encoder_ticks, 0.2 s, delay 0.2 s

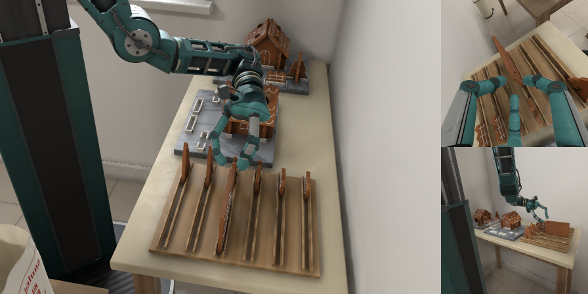R joints -80 25 51 -77 -104 -96, 320 288 117, 47 -52 -71, -80 7 -59, 36, tips 0 -26 152, 23 13 152, -23 13 152. Torso joints 756. Base. Camera 823 -107 658, -64 45 -62, 54 84 5
1138,2330,2632,1176,866,953,36,0,-26,152,23,13,152,-23,13,152,756,0,0,2048

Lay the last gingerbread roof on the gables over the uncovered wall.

1151,2329,2605,1178,885,978,31,0,-23,152,20,12,152,-20,12,152,756,0,0,2048
